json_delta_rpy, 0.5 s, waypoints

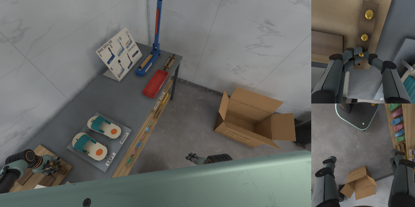R 165 -237 956, 6 0 -100, 85 53 5, 126, tips 0 -75 146, 12 74 147, -12 74 147. L 290 561 841, 0 0 -100, 89 -45 0, 2, tips 0 10 146, 12 -10 146, -12 -9 146. Base. Camera 120 -8 1679, 54 -7 -84, -13 -99 0

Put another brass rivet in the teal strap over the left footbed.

{"right": {"position": {"x": -0.2, "y": 0.2, "z": 0.0}, "index": {"index_x": 0.0, "index_y": -0.1, "index_z": 0.0}, "middle": {"middle_x": 0.0, "middle_y": -0.1, "middle_z": 0.0}}, "left": {"position": {"x": -0.2, "y": -28.1, "z": 41.1}, "rotation": {"roll": 0.0, "pitch": 0.2, "yaw": 0.0}, "grip": 0.00, "thumb": {"thumb_x": 0.0, "thumb_y": -10.1, "thumb_z": -4.3}, "index": {"index_x": 0.0, "index_y": 6.1, "index_z": -2.2}, "middle": {"middle_x": 0.0, "middle_y": 4.5, "middle_z": -2.1}}, "base": {"forward": -0.1, "left": 0.1, "turn_left": 0.0}}
